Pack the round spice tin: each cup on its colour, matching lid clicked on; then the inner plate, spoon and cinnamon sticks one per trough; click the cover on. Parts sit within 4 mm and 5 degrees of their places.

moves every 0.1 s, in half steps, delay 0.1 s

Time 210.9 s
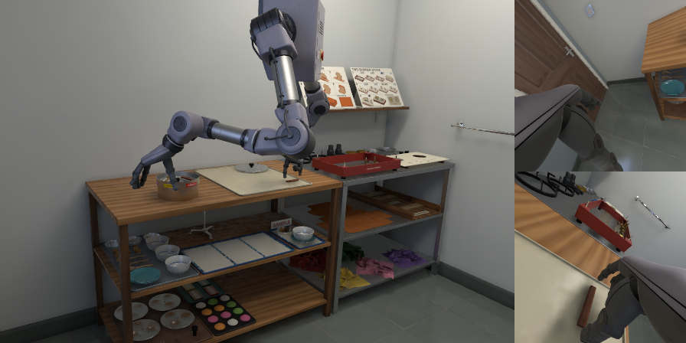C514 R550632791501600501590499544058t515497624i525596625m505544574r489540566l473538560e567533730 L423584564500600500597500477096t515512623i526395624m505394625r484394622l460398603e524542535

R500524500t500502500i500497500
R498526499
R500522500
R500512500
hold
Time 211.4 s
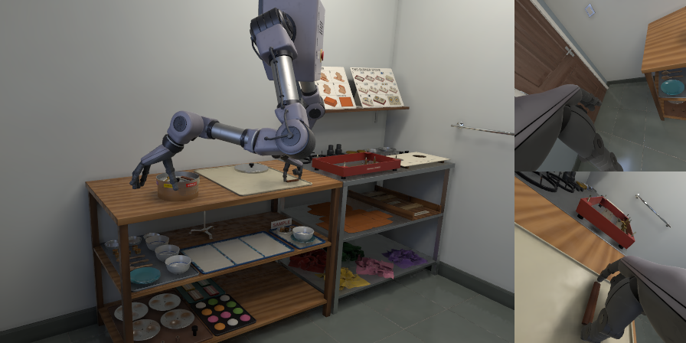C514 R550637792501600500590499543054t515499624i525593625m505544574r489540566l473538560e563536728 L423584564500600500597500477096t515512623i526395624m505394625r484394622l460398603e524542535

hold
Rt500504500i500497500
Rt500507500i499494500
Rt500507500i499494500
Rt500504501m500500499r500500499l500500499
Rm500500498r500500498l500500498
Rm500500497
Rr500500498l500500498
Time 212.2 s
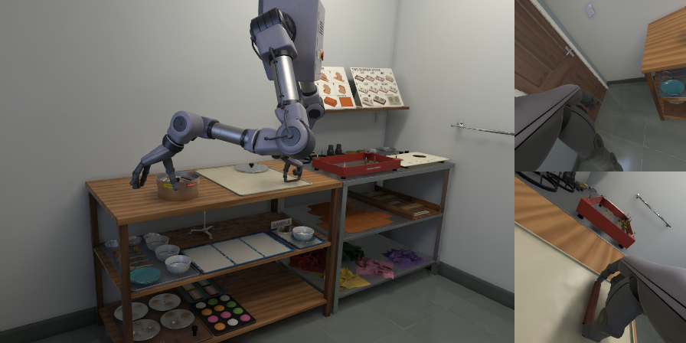C514 R550637791501600501590499544049t515503624i524590625m505544573r489540565l473538559e562537727 L423584564500600500597500477096t515512623i526395624m505394625r484394622l460398603e524542535

hold
hold
R497484498501496498500
R491466495501492498500
R483454490500482500500
R470454483500472500500
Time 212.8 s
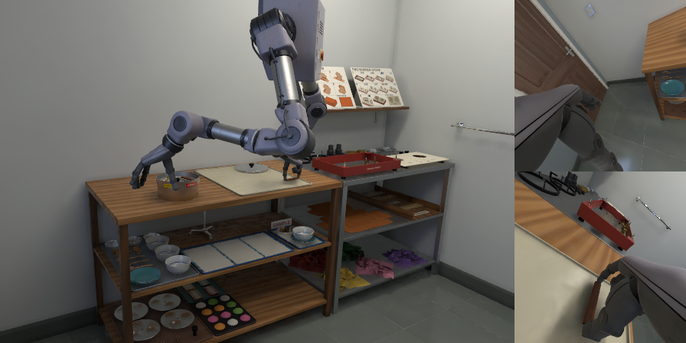C514 R549633791502600501589498546049t515503625i524590625m505544571r489540563l473538557e566535728 L423584564500600500597500477096t515512623i526395624m505394625r484394622l460398603e524542535

R456462473500466500500
R443474467500464500500
R437484464499462502500
R437490464499462502500
R438492463500462500500
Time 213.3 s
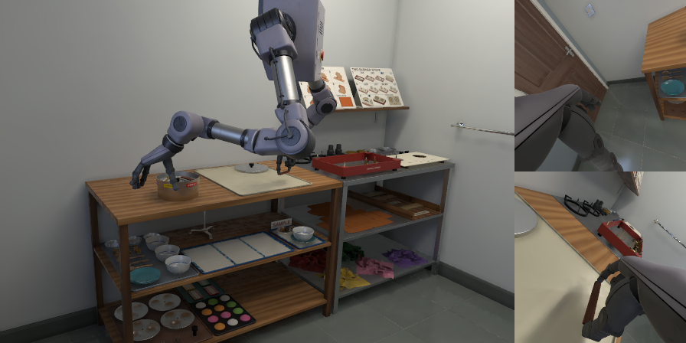C514 R536624784501600502570498571049t515503625i524590625m505544571r489540563l473538557e574531726 L423584564500600500597500477096t515512623i526395624m505394625r484394622l460398603e524542535

R436492463500462500500
R436492463500462500500
R438492463499464502500
R438490463499462502500
R437490464500462500500
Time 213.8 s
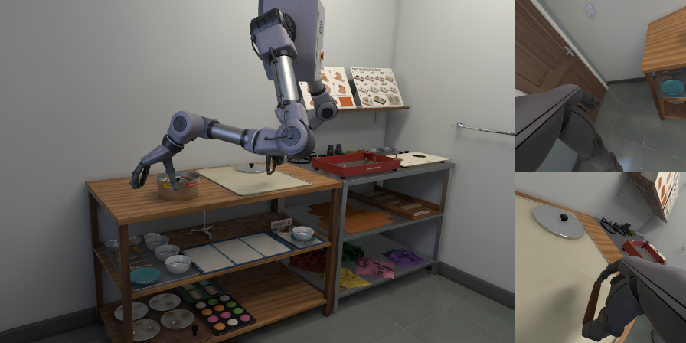C514 R519622773501600502541498591049t515503625i524590625m505544571r489540563l473538557e574536717 L423584564500600500597500477096t515512623i526395624m505394625r484394622l460398603e524542535

R437492464500464500500
R436492463499464502500
R438490463499462502500
R438490463502462501500
R437492464502462501500
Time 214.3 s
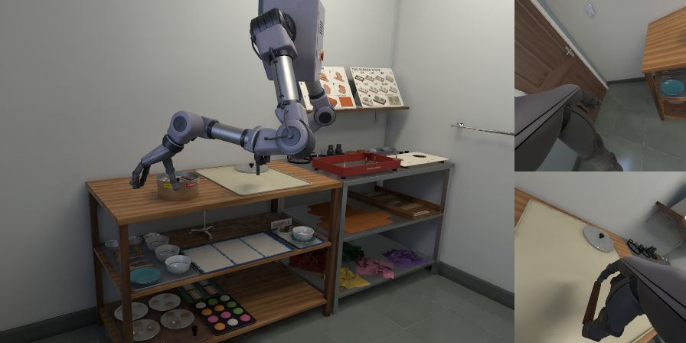C514 R502619763500600501506499600049t515503625i524590625m505544571r489540563l473538557e571541708 L423584564500600500597500477096t515512623i526395624m505394625r484394622l460398603e524542535

R437492464499464502500
R440490464499464502500
R437490462500462500500
R437490462500462500500
R437490464499462502500
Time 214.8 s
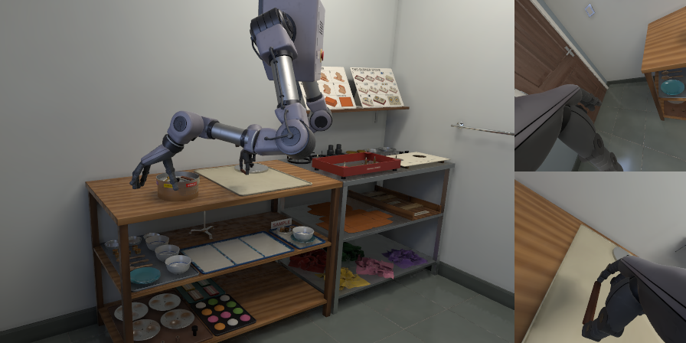C514 R485617753500600502471498596049t515503625i524590625m505544571r489540563l473538557e566546700 L423584564500600500597500477096t515512623i526395624m505394625r484394622l460398603e524542535

R437490464499462502500
R439490465500464500500
R437490464500464500500
R436492463497462501500
R438492463498462499500
